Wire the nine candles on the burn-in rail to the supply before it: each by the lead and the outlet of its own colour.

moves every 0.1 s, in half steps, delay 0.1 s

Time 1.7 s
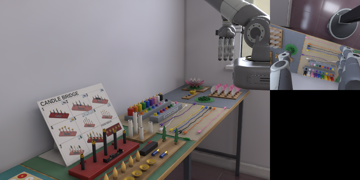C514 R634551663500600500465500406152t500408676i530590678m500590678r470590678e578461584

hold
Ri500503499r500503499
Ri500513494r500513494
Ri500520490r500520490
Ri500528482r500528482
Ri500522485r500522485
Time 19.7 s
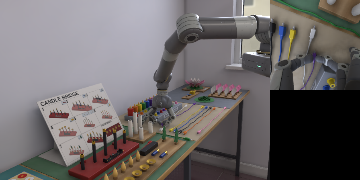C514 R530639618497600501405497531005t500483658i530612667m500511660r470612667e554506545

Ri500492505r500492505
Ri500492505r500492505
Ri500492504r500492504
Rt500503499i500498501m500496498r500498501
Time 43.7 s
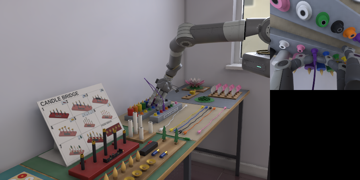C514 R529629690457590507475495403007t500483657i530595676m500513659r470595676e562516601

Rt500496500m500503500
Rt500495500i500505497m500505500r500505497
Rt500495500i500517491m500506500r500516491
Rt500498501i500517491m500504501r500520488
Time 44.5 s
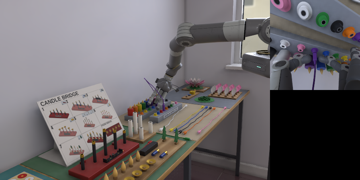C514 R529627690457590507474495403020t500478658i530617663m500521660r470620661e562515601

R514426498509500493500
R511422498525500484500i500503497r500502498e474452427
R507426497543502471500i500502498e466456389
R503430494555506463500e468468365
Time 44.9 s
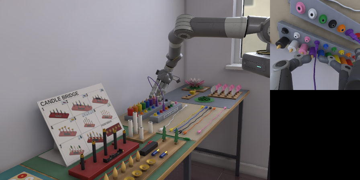C514 R532612691465591520475511404020t500478658i530623657m500520660r470624657e558505592

R505428497560508459500e474504356
R506416501550508468500i500501500
R506404503536506478500
R517396507520504487500
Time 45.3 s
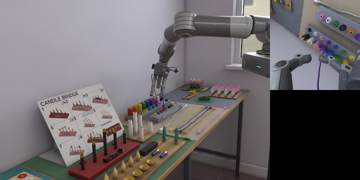C514 R534594691488583555478552417020t500478658i530625656m500520660r470624657e553503563

R531392509
R544420514492488497500e511432520
R552460517479468494500e516426562
R559490522473456491500
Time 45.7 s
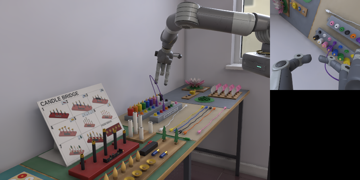C514 R541575693489583555486553417020t500478658i530625657m500520660r470624657e554493558

R571508524469450489500
R575522525470446485500
R571536524471444481500
R563550521473444477500
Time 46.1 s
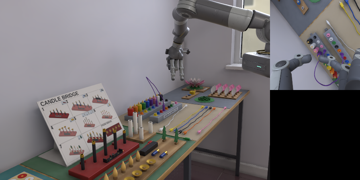C514 R556577697482594529526533409020t500478658i530625657m500520660r470624657e560481581

R556562520476444474500
R552572517480444474500
R552584517485444479500
R552596517489444484500e515578557
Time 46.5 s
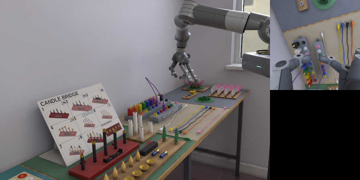C514 R569592701493600507567510426020t500478658i530625657m500520660r470624657e566489602

R552604515491444484500
R544606514494454489500
R533606510497474493500
R521600506500490498500
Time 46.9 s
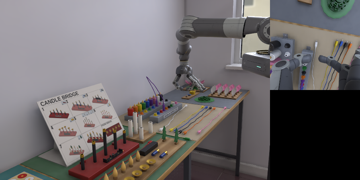C514 R580616704502600499590497457020t500478658i530625657m500520660r470624657e569506613

R512588502
R506570501
R502546500
R500526500
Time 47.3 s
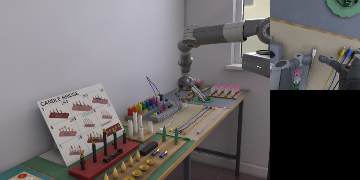C514 R582634705503600498591497459020t500478658i530625657m500520660r470624657e573519618

hold
R500500498500500500500
hold
R500500500
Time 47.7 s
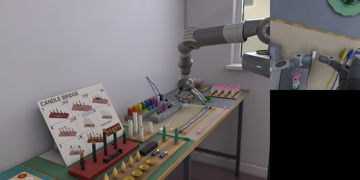C514 R582636705503600499591497459020t500478658i530625657m500520660r470624657e573521618

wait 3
R496514497500502500500t500505500m500495500
R494530497
R496530497500502500500m500495500
R500518500t500504500m500495500
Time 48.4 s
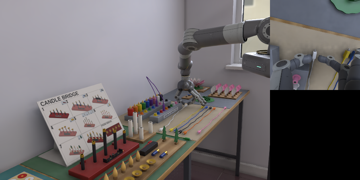C514 R582639704503600498591497458014t500481658i530625657m500517660r470624657e574524618

R500508500t500503500m500495500
R500504500t500499500m500499499
Rt500500499i500498501m500497498r500498502
Rt500502498i500495505m500494496r500496504
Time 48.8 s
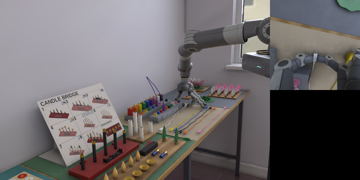C514 R581641704503600499590497457009t500483658i530625657m500515661r470624657e574525619

R500498500t500503498i500492506m500493496r500493506
R500490500500502498500i500492506r500492506
R500472500501510492500t500504498i500492506m500492497r500492506
R498454498504518487500i500492506r500492506
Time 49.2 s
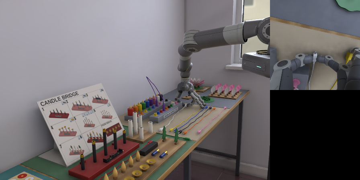C514 R582641705503600499590496457008t500482657i530618662m500513659r470618662e574525618

R494438497505528481500i500492505r500492505
R489432496504534476500i500492505r500492505
R469458493502534476500i500492505r500492505
R453492488502530478500i500492505r500492505
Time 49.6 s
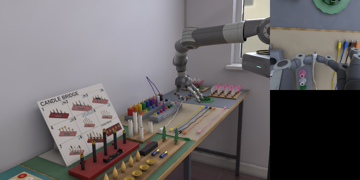C514 R581628704517599500579487440007t500482657i530608669m500513660r470609669e570520614

R464518488500516486500i500492505r500492505
R483526493i500492504r500491504
R496518497
Rr500495502
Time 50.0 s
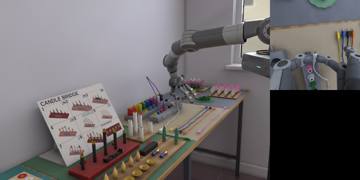C514 R574630702527596498568479429007t500482657i530599674m500513660r470599674e570525614

Ri500497501
hold
hold
hold
R500508500503500496500
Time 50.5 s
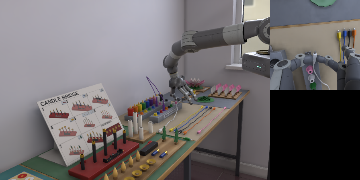C514 R573631702527596498568479430007t500482657i530595676m500513660r470595676e571525614

R500518500507498493500
R500524500510498491500
R500524498510498490500
R500522498508498491500
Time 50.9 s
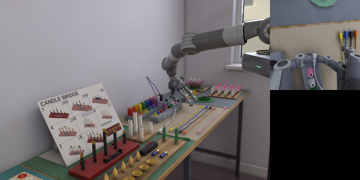C514 R574634702531595502568479429007t500483657i530594676m500513660r470595676e570529612

R498520498507496493500
R498510500505498495500
hold
hold
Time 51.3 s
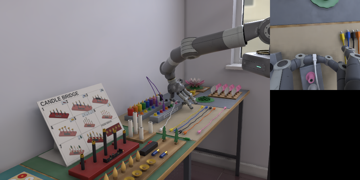C514 R574637702536593507568479429007t500483657i530594676m500513660r470595676e569533609

hold
hold
hold
hold
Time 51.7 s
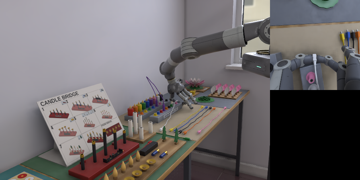C514 R574637702536593507567479429007t500483657i530594676m500513660r470595676e569533609

hold
hold
hold
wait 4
R500498500t500508496i500505498m500485491r500505498
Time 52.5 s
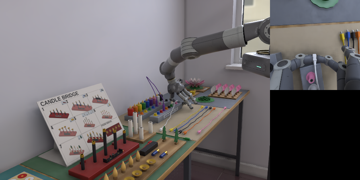C514 R574637702536593507567479429007t500483657i530594676m500513660r470595676e569533609

R504482503500502502500t500515491i500506497m500476483r500506497
R505460505497504506500t500519489i500504498m500471478r500503499
R506430503491508515500i500499500r500499501e496442513
R506404503486514524500t500519489i500497502m500470479r500497502e502416523
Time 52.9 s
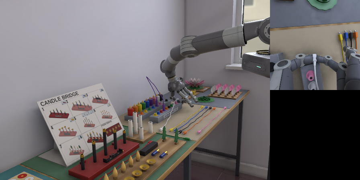C514 R574633702534594506567480428006t500483657i530599674m500512659r470599674e568530609

R504388503485518530500i500497502r500497502
R502384500484520534500i500497501m500470478r500497501
R486390487481520537500
R468406472481520541500
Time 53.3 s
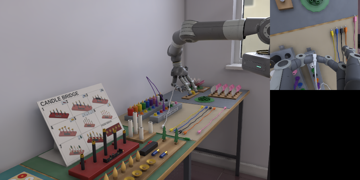C514 R574611702513599493561486422005t500484657i530596676m500512659r470596676e570509614

R444448450481520541500
R426494435483518540500
R438548447489512527500
R465584468494504511500
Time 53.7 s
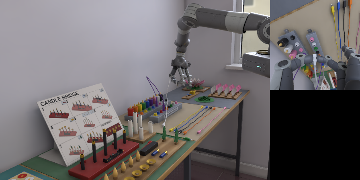C514 R562599692481596481552494415005t500484657i530594676m500512659r470595676e573491615

R486594485e494560509
R496580497500500502500e498558512
R500558500
R502536500
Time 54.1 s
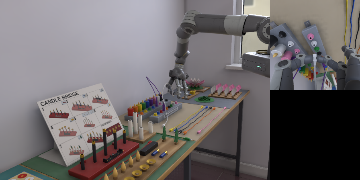C514 R557617688476595479551494414005t500484657i530594676m500512659r470595676e572502617

R500518500
hold
hold
hold
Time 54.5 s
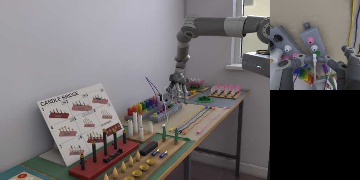C514 R557622688475595479551495414005t500484657i530594676m500512659r470595676e573505618

hold
hold
hold
hold
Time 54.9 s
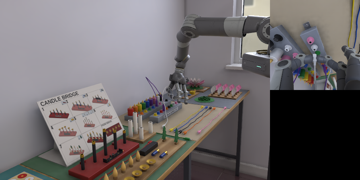C514 R557622688475595479551495414005t500484657i530594676m500512659r470595676e573505618

hold
hold
hold
hold
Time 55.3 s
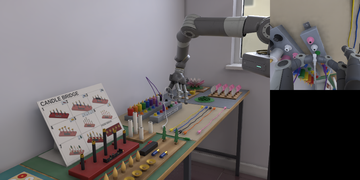C514 R557622688475595479551495414005t500484657i530594676m500512659r470595676e573505618

hold
hold
hold
hold
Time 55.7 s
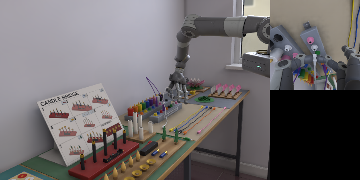C514 R557622688475595479551495414005t500484657i530594676m500512659r470595676e573505618

hold
hold
hold
hold
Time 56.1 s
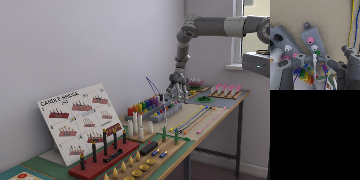C514 R557622688475595479551495414005t500484657i530594676m500512659r470595676e573505618

hold
hold
hold
hold
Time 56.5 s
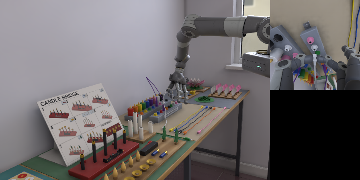C514 R557622688475595479551495414005t500484657i530594676m500512659r470595676e573505618

hold
hold
hold
hold
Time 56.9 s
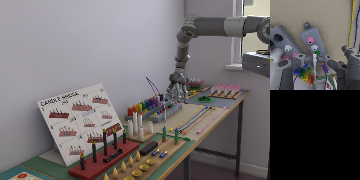C514 R557622688475595479551495414005t500484657i530594676m500512659r470595676e573505618

hold
hold
R502504500497502504500
R502510500497502508500
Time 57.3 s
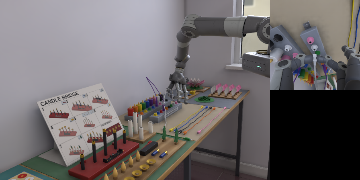C514 R557622688475595479551495414005t500484657i530594676m500512659r470595676e573505618

R504512501497500508500
R502510502
R500508500
R500510498
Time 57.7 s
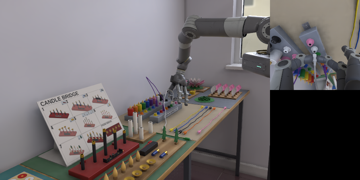C514 R557625688471593477551495414005t500484657i530594676m500512659r470595676e575507621

R500510500
R500512500
R500514498
R500516498
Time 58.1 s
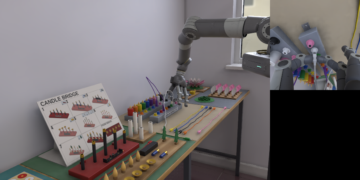C514 R557626688471593478551495414005t500484657i530594676m500512659r470595676e575508621

R500518500
R500520500
R500522498
R500516498
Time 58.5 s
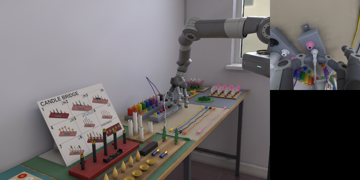C514 R557628688471593478551495414006t500484657i530594676m500513659r470595676e575509621

hold
hold
R500508498t500513493m500479488
R500502498t500503499m500494498
R500500500t500499500m500501500
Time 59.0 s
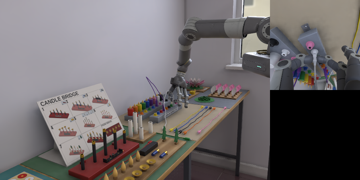C514 R558628688471593478551495414006t500484657i530594676m500513659r470595676e575509621

Rt500497500m500502500
Rt500496500m500503500
Rt500495500i500504498m500505500r500504498
Rt500495500i500514493m500506500r500515492
Rt500498500i500522488m500504500r500520489
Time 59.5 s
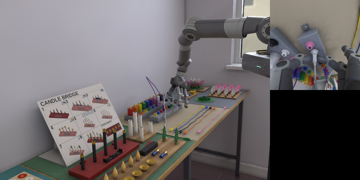C514 R558628688471593477551495414013t500480657i530595675m500516660r470595676e575509621

Rt500499501i500520488r500520488
R502486500i500514490r500515489
R504468503i500510492r500510492
R507446505504500501500r500507494
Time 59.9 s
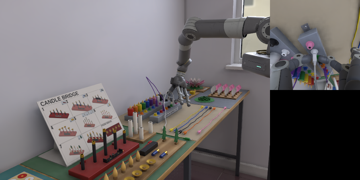C514 R558627688471593478551495414020t500477658i530617663m500520660r470617663e575508621

R511428506510500504500i500505496
R505426505525500508500
R504438503541502511500r500501499e455444419
R502446498551502513500e451454404
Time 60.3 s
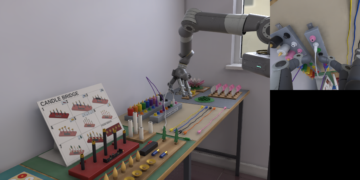C514 R559613690468594487551506414020t500477658i530624657m500520660r470624658e572496615

R500444500557504514500
R504438501556506516500
R505422497545506512500
R501406492531506507500
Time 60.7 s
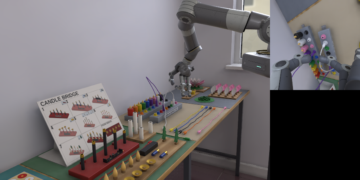C514 R559600691458587526545545423020t500477658i530625657m500520660r470624657e563486594

R493396481515504505500e500440427
R488400465504506501500
R483432455495524495500
R481472446488542490500
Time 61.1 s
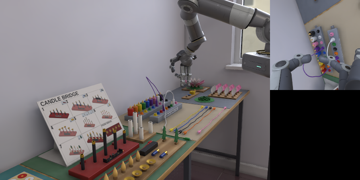C514 R559578687456580540540557429020t500477658i530625657m500520660r470624657e563472578

R477496445486548489500
R478504448487546492500e506484428
R480508448489542492500e504492438
R480510448489540492500e502498450
